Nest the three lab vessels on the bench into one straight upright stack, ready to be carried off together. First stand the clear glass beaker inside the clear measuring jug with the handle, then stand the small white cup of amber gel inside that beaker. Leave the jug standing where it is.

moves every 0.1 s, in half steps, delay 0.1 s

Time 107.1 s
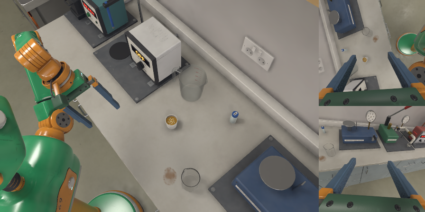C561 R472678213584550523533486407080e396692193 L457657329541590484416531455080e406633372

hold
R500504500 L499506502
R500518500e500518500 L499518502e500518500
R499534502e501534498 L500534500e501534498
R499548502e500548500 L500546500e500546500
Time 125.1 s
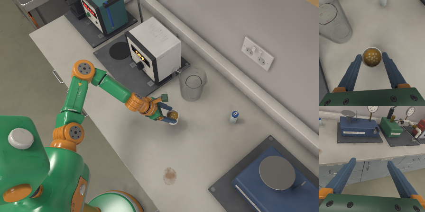C561 R472700214584550522533486407080e396714193 L501752378556581517528500404052e425682384

L524398543498474499500
L530400552498472499500
L535406560500470500500
L542422571501468498500
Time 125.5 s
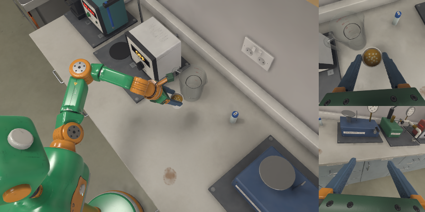C561 R472700214584550523533486407080e396714193 L505734386553581525544500410052e425681384

L547444580501468498500e577552484
L545468574501472498500e575538477
L537484556503480499500
L523494536504488500500
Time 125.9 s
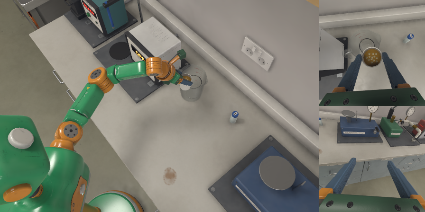C561 R472700214584550522533486407080e396714193 L514722402546582535562499421052e439690381

hold
hold
hold
L498500499501498498500
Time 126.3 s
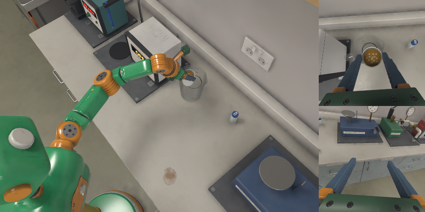C561 R472700214584550522533486407080e396714193 L517721407544581538566500425052e444691379

hold
hold
L498498499
L505498510500498500500
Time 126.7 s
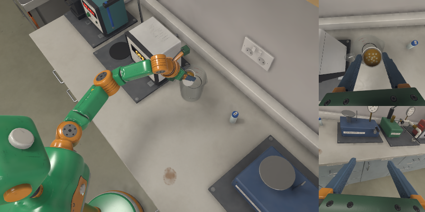C561 R472700214583550522533486407080e396714193 L518721407544581539566500425052e444691379

L519498529500492500500
L531512544500488500500
L536534548501486498500
L526558538503488499500
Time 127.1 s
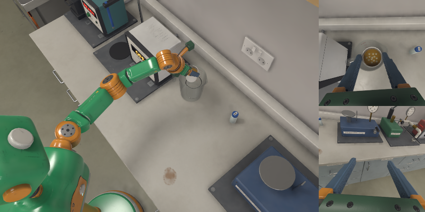C561 R472700214584550522533486407080e396714193 L522723414541582541571500429052e450691375

L510574519
L500574506
L497560501
L497548501
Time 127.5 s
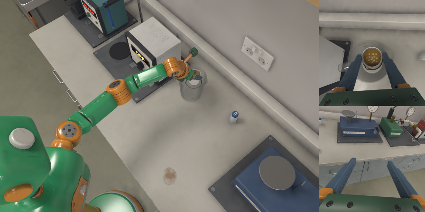C561 R472700214584550523533486407080e396714193 L525738418540581543573500432052e454695372

L500542500
L502540501
L500536500
L498524499
